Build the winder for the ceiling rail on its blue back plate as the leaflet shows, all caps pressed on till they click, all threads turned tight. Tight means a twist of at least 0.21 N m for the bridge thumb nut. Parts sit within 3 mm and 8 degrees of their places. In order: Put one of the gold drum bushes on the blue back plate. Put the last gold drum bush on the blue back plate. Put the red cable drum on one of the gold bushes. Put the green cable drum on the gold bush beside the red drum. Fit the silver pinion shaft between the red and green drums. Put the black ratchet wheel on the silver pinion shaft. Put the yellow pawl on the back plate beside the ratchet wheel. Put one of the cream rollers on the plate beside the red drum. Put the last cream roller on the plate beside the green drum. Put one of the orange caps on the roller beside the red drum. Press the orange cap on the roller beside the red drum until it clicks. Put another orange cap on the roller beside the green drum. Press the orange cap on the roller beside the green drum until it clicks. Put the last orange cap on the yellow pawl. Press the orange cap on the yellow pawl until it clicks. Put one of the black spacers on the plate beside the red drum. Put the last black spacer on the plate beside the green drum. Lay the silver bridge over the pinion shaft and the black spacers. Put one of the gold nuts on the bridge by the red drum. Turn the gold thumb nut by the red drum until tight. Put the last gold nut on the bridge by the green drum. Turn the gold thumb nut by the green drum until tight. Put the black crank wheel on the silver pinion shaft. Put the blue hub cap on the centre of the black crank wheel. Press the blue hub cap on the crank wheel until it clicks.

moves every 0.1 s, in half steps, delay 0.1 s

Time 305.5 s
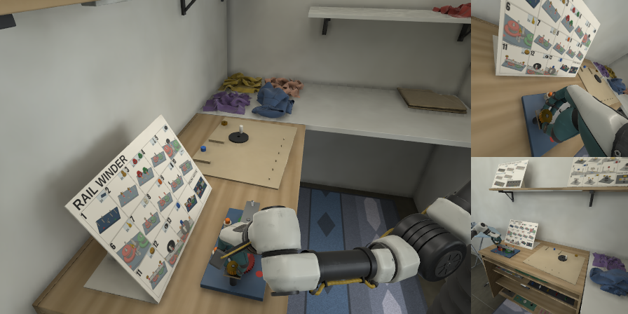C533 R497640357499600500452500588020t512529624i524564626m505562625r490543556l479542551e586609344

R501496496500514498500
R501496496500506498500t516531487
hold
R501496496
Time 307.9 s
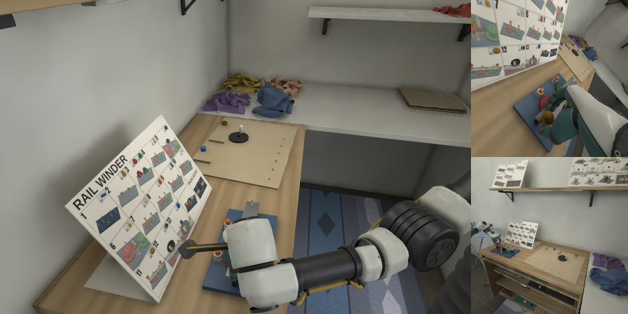C533 R496640356500600500489500599037t517520624i524571625m506572625r490541562l479539559e579600342

Rt500504500r500500502
Rt502505500r500500502
R502492498
R502478498r500500501
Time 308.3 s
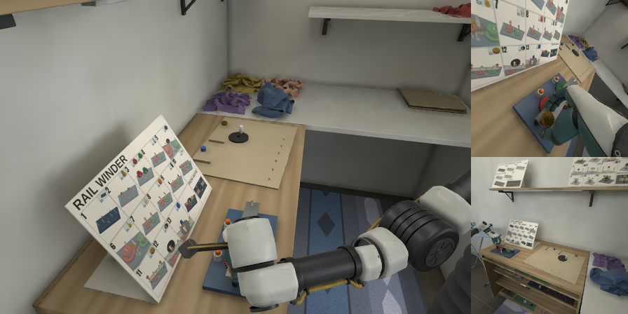C533 R496640356500600500489500599037t515520625i524572625m506572626r490541565l479539560e579600342

R504464499t500497500i499504501m500504500
R504456499t500497500
R504460499i500503500
R502474498
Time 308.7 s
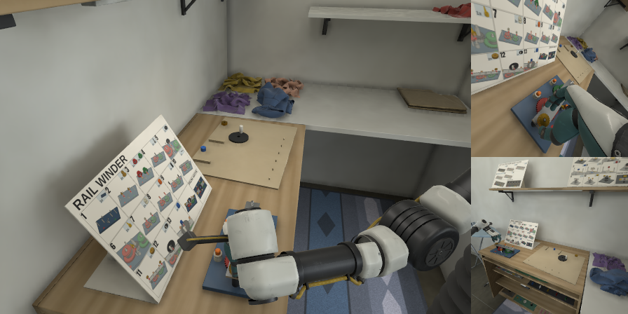C533 R496634356500600500489500599042t515518624i523575626m506576626r490541566l479539560e578599342

R502488498
hold
hold
B500499500
B500495499
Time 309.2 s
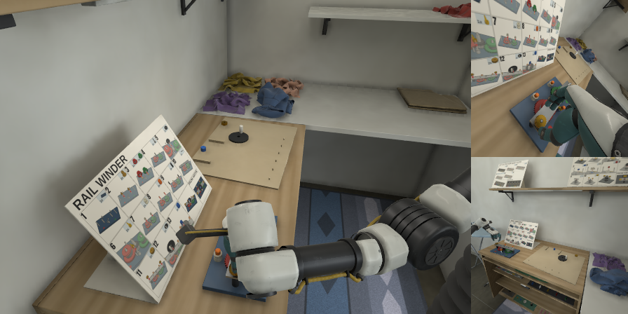C533 R496632356500600500489500599043t515518625i524576625m506576626r490541566l479539560e578599342

B500488498
B499482498
B499476497
B499470496
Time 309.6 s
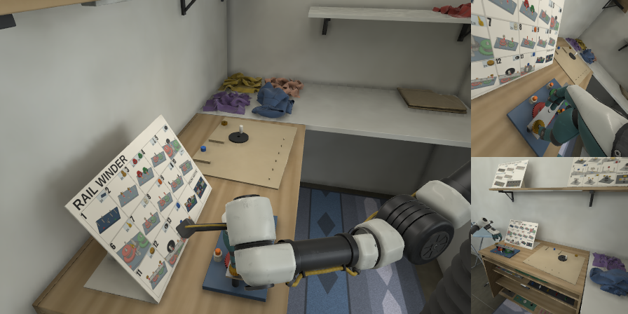C533 R496632361500600500489500599043t515518625i524576625m506576626r490541566l479539560e577599346

B498465495
B498460494
B498456493
B498452493
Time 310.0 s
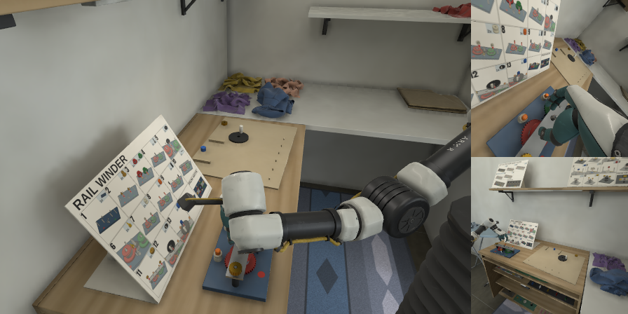C533 R494632381500600500491500600043t515518625i524576625m506576626r490541566l479539560e574599368

B497448493
B497445492
B497443492
B497441491
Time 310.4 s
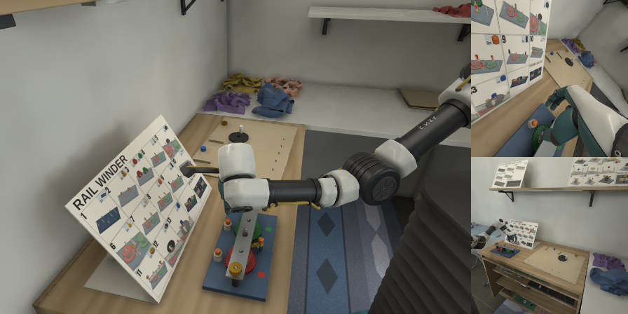C533 R491632407500600500493500600043t515518625i524576625m506576626r490541566l479539560e572599393

B497440491
B498440491
B498440492
B497441492
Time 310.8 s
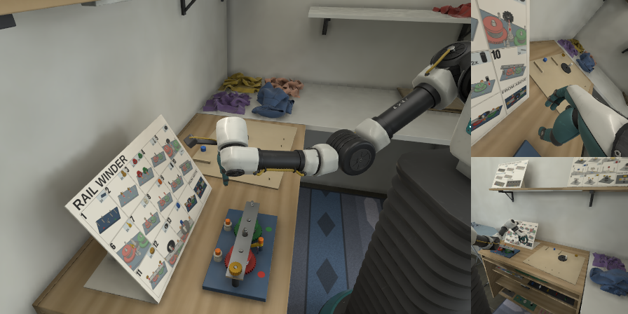C533 R490632437500600500496500600043t515518625i524576625m506576626r490541566l479539560e570599421

B497443492
B497445492
B497448492
B498451493
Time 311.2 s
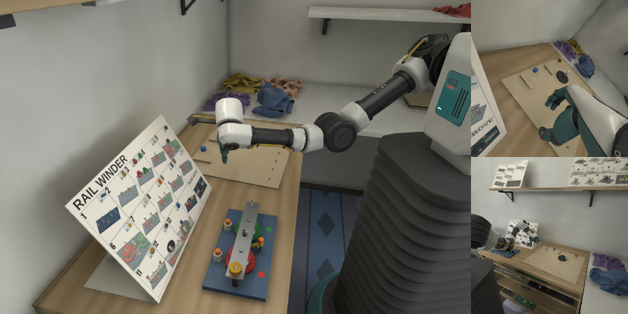C533 R489632466500600500498500600043t515518625i524576625m506576626r490541566l479539560e569599446

B498456494
B498460494
B498465495
B499471496
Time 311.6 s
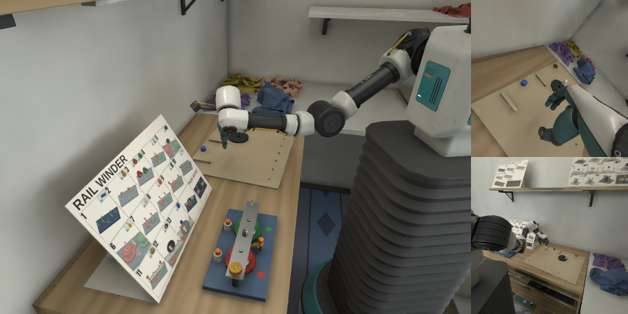C533 R488632485500600500500500600043t515518625i524576625m506576626r490541566l479539560e568598461

B499476496
B499482497
B500488499
B500494499
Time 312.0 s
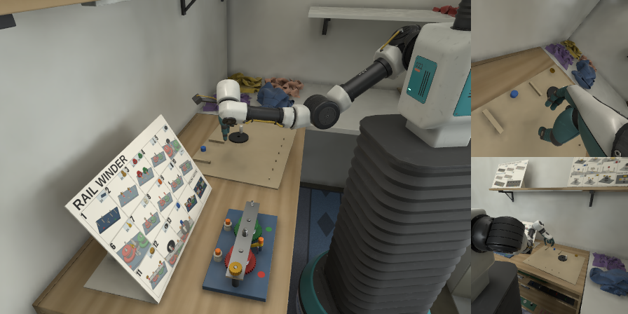C533 R489632498500600500501500600043t515518625i524576625m506576626r490541566l479539560e568598473

hold
hold
hold
hold
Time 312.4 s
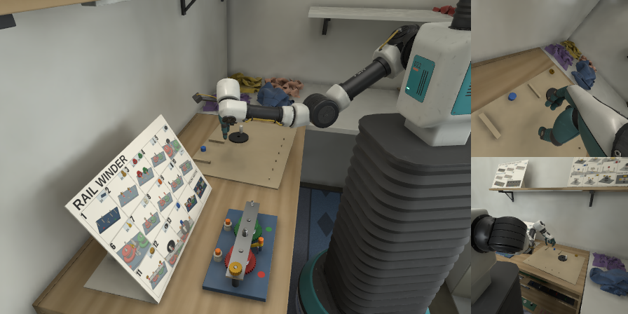C533 R489632499500600500501500600043t515518625i524576625m506576626r490541566l479539560e568598475

R502500522500494500500
R500502545500486500500
R499504571500478500500
R498506588500470500500
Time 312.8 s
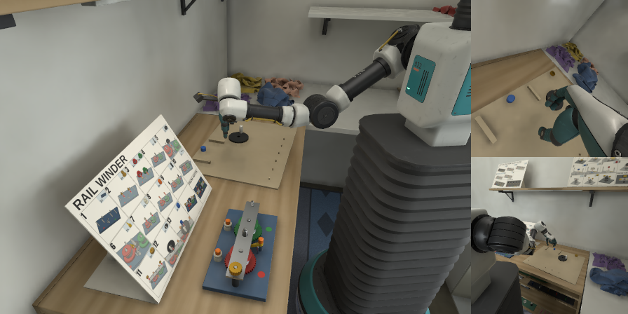C533 R488633505500600500494500600043t515518625i524576625m506576626r490541566l479539560e569602480

R498508600500468500500
R499508604500466500500
R499508606502466502500
R497508604502466502500
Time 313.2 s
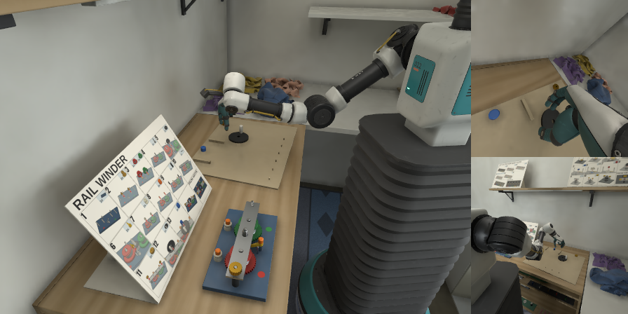C533 R487635527500600499471501596043t515518625i524576625m506576626r490541566l479539560e573608495

R497508604500466502500
R499508604500466500500
R499506604500466502500
R498510602500468502500
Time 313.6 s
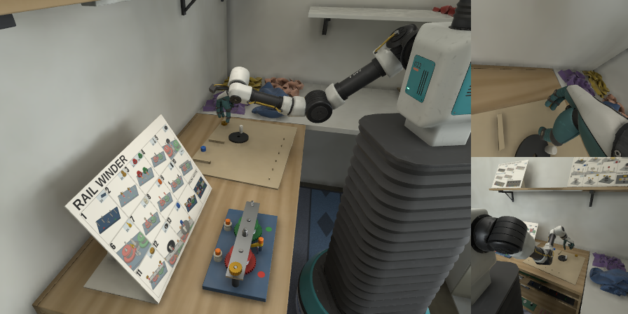C533 R486637547500600500451501587043t515518625i524576625m506576626r490541566l479539560e575608508

R499522584500474502500
R499536561500480500500
R500540533500488500500
R502534512
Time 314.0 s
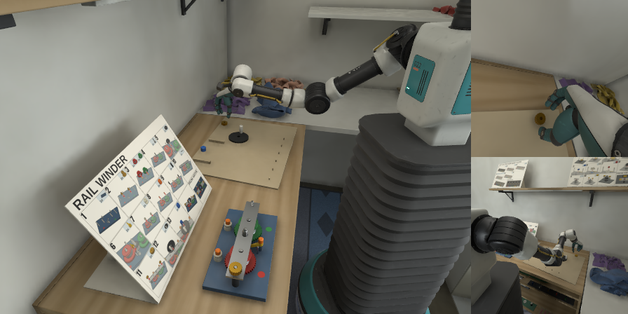C533 R486643565501600499434501576043t515518625i524576625m506576626r490541566l479539560e578606521

R504520499
R504506497
hold
hold
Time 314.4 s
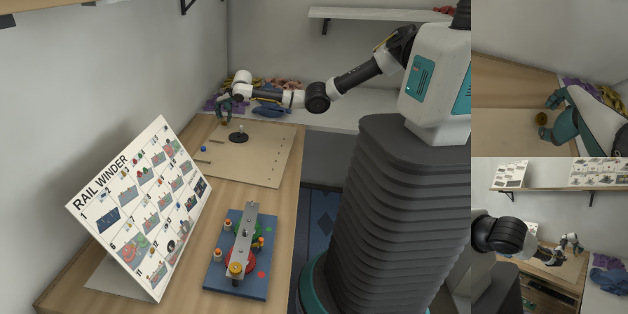C533 R486648567500600500433500574043t515518625i524576625m506576626r490541566l479539560e578606522

R501508496t500504500i500499500m500498500
R501520496t501510499i499496500m500495499r500500499l500501499
R501524496t500504500i500498500m500498500r500500501l500501500
R502518498502500502500t501510498i500494499m500495499r500500499l500500499
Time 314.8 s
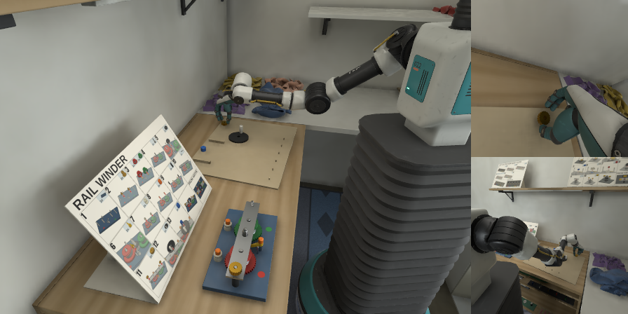C533 R485651566500600500433501574034t515524624i523574625m506573625r490541565l478539559e578606521

R504510497t500497500i500499500m500499500r500500501l500500501
hold
Rt499494501
Rt500503500i500496500m500496500
